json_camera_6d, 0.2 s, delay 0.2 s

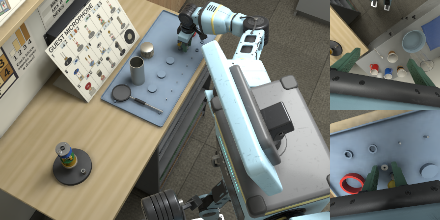R 101 -293 1823, 0 50 87, -46 77 -44, 31. L -8 306 988, -1 49 87, 24 85 -48, 110. Base. Camera 1464, 1 -49 -87
{"right": {"position": [0.101, -0.293, 1.823], "rotation": [0.887, 0.399, -0.234, -0.462, 0.770, -0.440], "gripper": 0.031}, "left": {"position": [-0.008, 0.306, 0.988], "rotation": [0.970, -0.207, 0.124, 0.241, 0.845, -0.476], "gripper": 0.110}, "base": [0.000, 0.000, 0.000]}

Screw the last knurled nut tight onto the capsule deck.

{"right": {"position": [0.101, -0.293, 1.823], "rotation": [0.887, 0.399, -0.234, -0.462, 0.770, -0.440], "gripper": 0.000}, "left": {"position": [-0.008, 0.306, 0.987], "rotation": [0.970, -0.207, 0.124, 0.241, 0.845, -0.477], "gripper": 0.110}, "base": [0.000, 0.000, 0.000]}
